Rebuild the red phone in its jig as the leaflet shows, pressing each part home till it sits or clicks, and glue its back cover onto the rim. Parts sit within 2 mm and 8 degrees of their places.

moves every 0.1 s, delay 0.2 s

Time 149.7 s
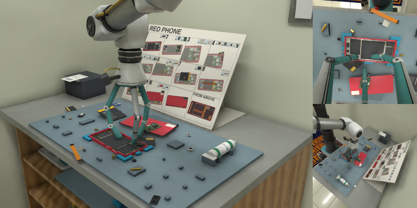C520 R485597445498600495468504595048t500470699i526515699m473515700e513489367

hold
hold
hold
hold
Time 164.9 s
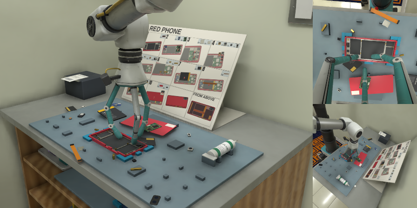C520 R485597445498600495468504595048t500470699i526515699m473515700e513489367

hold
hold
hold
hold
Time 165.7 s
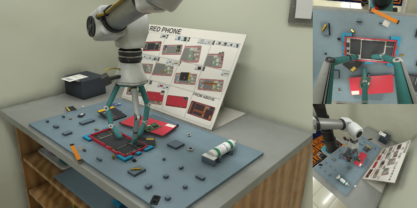C520 R485597445498600495468504595048t500470699i526515699m473515700e513489367

hold
hold
hold
hold
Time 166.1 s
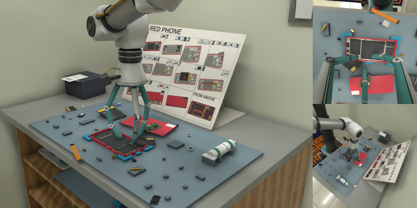C520 R485597445498600495468504595048t500470699i526515699m473515700e513489367

hold
hold
hold
hold
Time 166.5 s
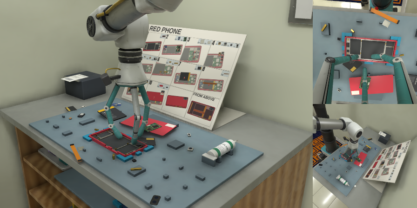C520 R485597445498600495468504595048t500470699i526515699m473515700e513489367

hold
hold
hold
hold
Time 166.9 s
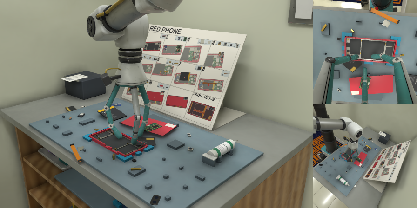C520 R485597445498600495468504595048t500470699i526515699m473515700e513489367

hold
hold
hold
hold
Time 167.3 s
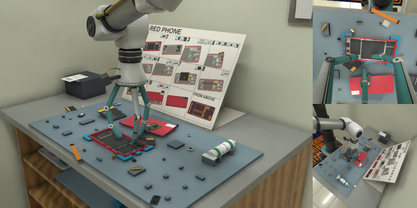C520 R485597445498600495468504595048t500470699i526515699m473515700e513489367

hold
hold
hold
hold
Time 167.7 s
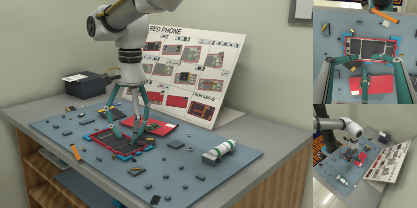C520 R485597445498600495468504595048t500470699i526515699m473515700e513489367

hold
hold
hold
hold
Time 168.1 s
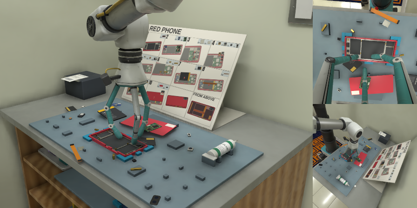C520 R485597445498600495468504595048t500470699i526515699m473515700e513489367

hold
hold
hold
hold
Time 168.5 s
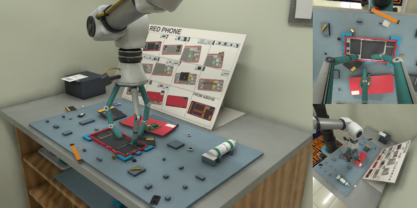C520 R485597445498600495468504595048t500470699i526515699m473515700e513489367

hold
hold
hold
hold
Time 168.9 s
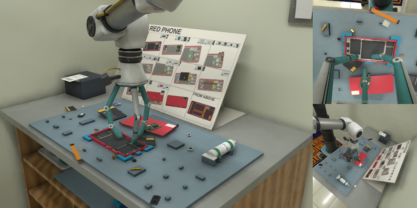C520 R485597445498600495468504595048t500470699i526515699m473515700e513489367

hold
hold
hold
hold
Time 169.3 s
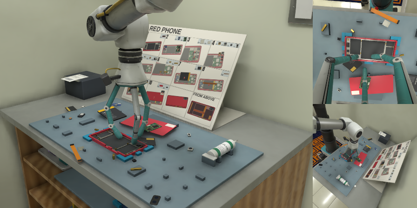C520 R485597445498600495468504595048t500470699i526515699m473515700e513489367

hold
hold
hold
hold
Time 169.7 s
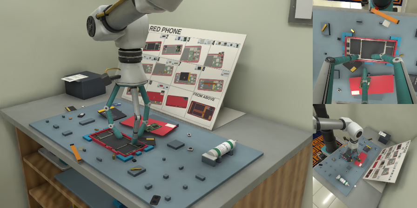C520 R485597445498600495468504595048t500470699i526515699m473515700e513489367

hold
hold
hold
hold
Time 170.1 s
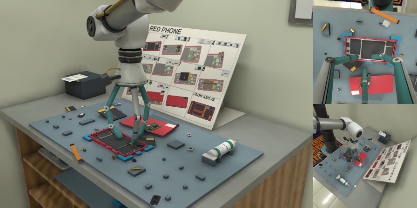C520 R485597445498600495468504595048t500470699i526515699m473515700e513489367

hold
hold
hold
hold
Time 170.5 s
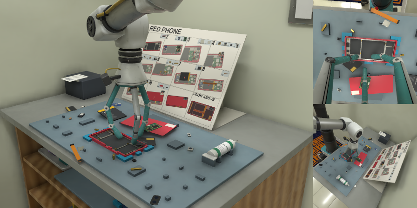C520 R485597445498600495468504595048t500470699i526515699m473515700e513489367

hold
hold
hold
hold
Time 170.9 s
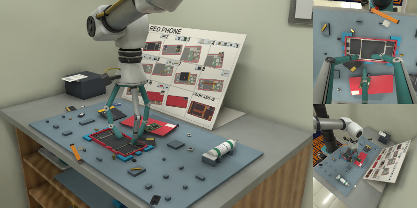C520 R485597445498600495468504595048t500470699i526515699m473515700e513489367

hold
hold
hold
hold
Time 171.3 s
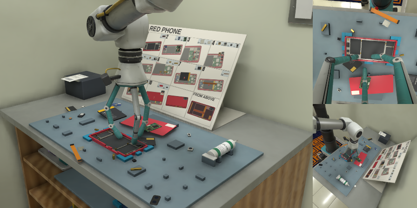C520 R485597445498600495468504595048t500470699i526515699m473515700e513489367

hold
hold
hold
hold
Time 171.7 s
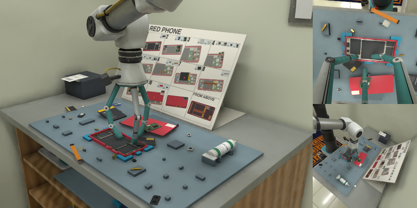C520 R485597445498600495468504595048t500470699i526515699m473515700e513489367

hold
hold
hold
hold
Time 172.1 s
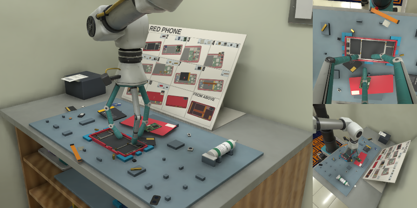C520 R485597445498600495468504595048t500470699i526515699m473515700e513489367

hold
hold
hold
hold
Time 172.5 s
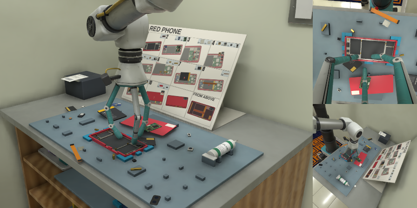C520 R485597445498600495468504595048t500470699i526515699m473515700e513489367

hold
hold
hold
hold
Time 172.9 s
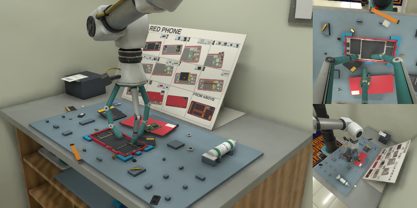C520 R485597445498600495468504595048t500470699i526515699m473515700e513489367

hold
hold
hold
hold
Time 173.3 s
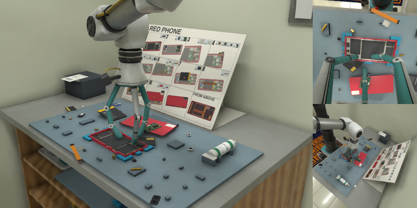C520 R485597445498600495468504595048t500470699i526515699m473515700e513489367

hold
hold
hold
hold
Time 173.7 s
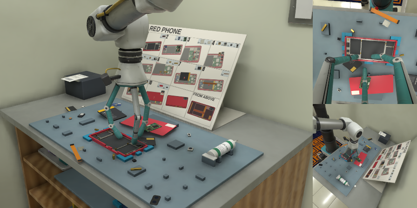C520 R485597445498600495468504595048t500470699i526515699m473515700e513489367

hold
hold
hold
hold
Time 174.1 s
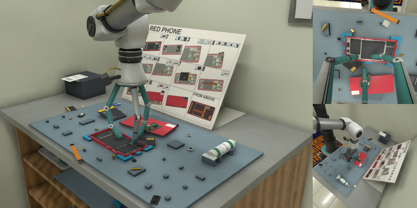C520 R485597445498600495468504595048t500470699i526515699m473515700e513489367

hold
hold
hold
hold
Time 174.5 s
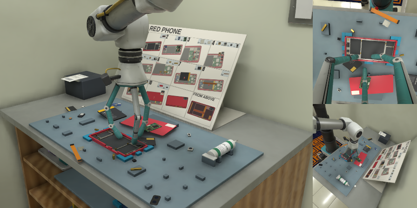C520 R485597445498600495468504595048t500470699i526515699m473515700e513489367

hold
hold
hold
hold
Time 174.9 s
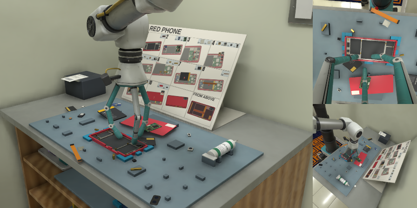C520 R485597445498600495468504595048t500470699i526515699m473515700e513489367

hold
hold
hold
hold
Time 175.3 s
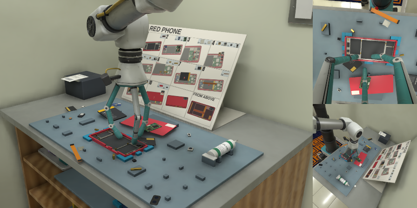C520 R485597445498600495468504595048t500470699i526515699m473515700e513489367

hold
hold
hold
hold
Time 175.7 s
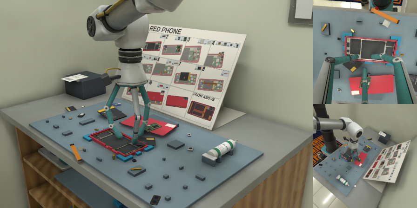C520 R485597445498600495468504595048t500470699i526515699m473515700e513489367

hold
hold
hold
hold
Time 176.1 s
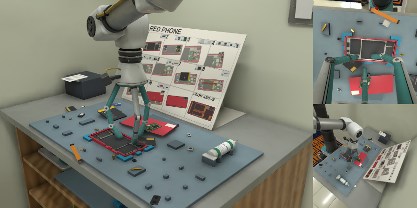C520 R485597445498600495468504595048t500470699i526515699m473515700e513489367

hold
hold
hold
hold
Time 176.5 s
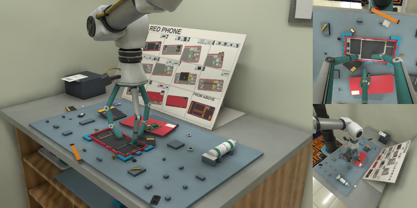C520 R485597445498600495468504595048t500470699i526515699m473515700e513489367

hold
hold
hold
hold
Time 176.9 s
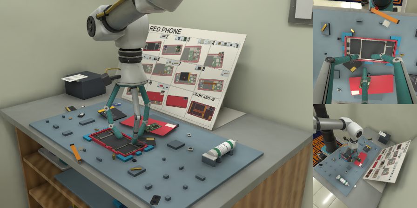C520 R485597445498600495468504595048t500470699i526515699m473515700e513489367

hold
hold
hold
hold
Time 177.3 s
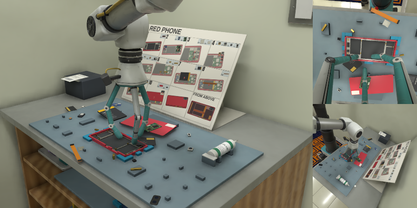C520 R485597445498600495468504595048t500470699i526515699m473515700e513489367

hold
hold
hold
hold
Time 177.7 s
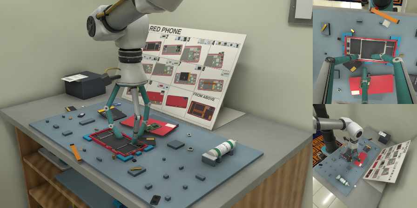C520 R485597445498600495468504595048t500470699i526515699m473515700e513489367

hold
hold
hold
hold
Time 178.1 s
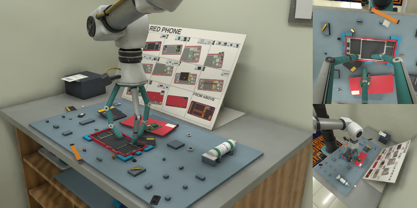C520 R485597445498600495468504595048t500470699i526515699m473515700e513489367

hold
hold
hold
hold
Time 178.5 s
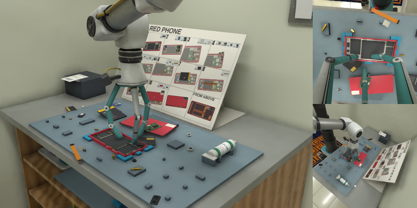C520 R485597445498600495468504595048t500470699i526515699m473515700e513489367

hold
hold
hold
Rt500493503
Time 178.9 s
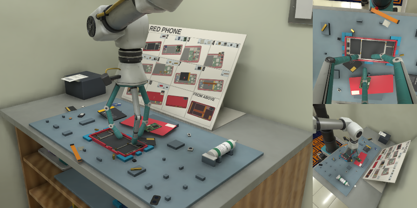C520 R485597445498600495468504595048t500470699i526515699m473515700e513489367

hold
hold
hold
hold
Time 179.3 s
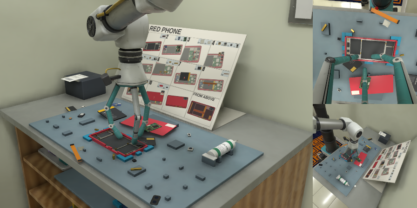C520 R485597445498600495468504595048t500470699i526515699m473515700e513489367

hold
hold
hold
hold
